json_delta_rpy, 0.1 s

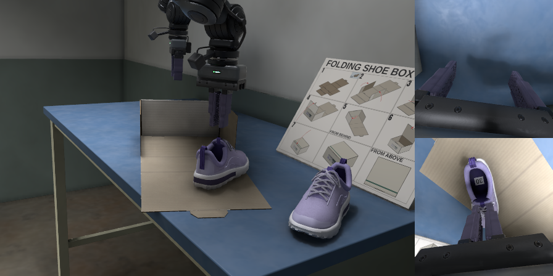R 111 -311 135, 0 0 -100, -87 50 0, 12. L 7 260 166, 0 0 -100, -11 99 0, 94. Base. Camera 30 -1165 328, 7 96 -26, 100 -5 5

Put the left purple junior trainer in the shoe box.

{"right": {"position": {"x": 0.3, "y": -1.3, "z": -4.7}, "grip": 0.55}}
